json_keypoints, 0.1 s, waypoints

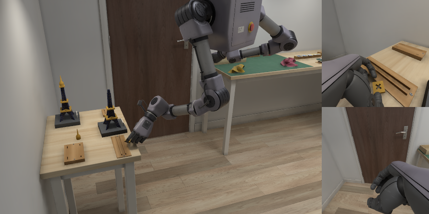R 348 -333 192, 37 53 -76, 82 -58 0, 19, tips 15 30 124, 22 63 126, 5 64 126, -11 40 66, -27 38 59. L 239 413 11, 50 32 -81, 55 -83 0, 20, tips 16 -22 108, 23 -70 109, 5 -43 75, -11 -40 66, -27 -37 59. Base. Camera -649 1131 700, 62 -66 -41, -73 -68 -1
{"right": {"points": [303.4, -395.9, 283.9, 332.0, -321.5, 192.1, 363.9, -344.0, 192.1], "thumb": [15.3, 29.7, 124.3], "index": [21.9, 63.5, 125.7], "middle": [5.0, 63.9, 125.5], "ring": [-11.3, 39.9, 65.7], "little": [-27.0, 37.6, 59.2]}, "left": {"points": [179.7, 373.6, 107.8, 250.2, 396.0, 11.2, 228.3, 429.2, 11.1], "thumb": [15.7, -21.9, 108.2], "index": [23.0, -69.9, 109.4], "middle": [5.0, -43.5, 74.7], "ring": [-11.3, -40.1, 65.8], "little": [-27.0, -37.2, 59.5]}, "base": [0.0, 0.0, 0.000]}

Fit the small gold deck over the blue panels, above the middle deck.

{"right": {"points": [303.9, -396.5, 283.9, 331.6, -321.8, 192.1, 363.7, -343.9, 192.1], "thumb": [15.5, 29.6, 123.8], "index": [21.7, 63.2, 125.8], "middle": [5.0, 64.5, 125.1], "ring": [-11.4, 39.8, 65.3], "little": [-27.4, 38.1, 59.1]}, "left": {"points": [186.1, 377.8, 97.8, 255.5, 400.8, 0.9, 234.7, 432.2, 0.8], "thumb": [15.8, -23.6, 108.5], "index": [23.0, -68.9, 109.4], "middle": [5.0, -43.5, 73.0], "ring": [-11.6, -40.5, 65.2], "little": [-27.1, -36.9, 59.6]}, "base": [0.2, 0.2, 0.000]}
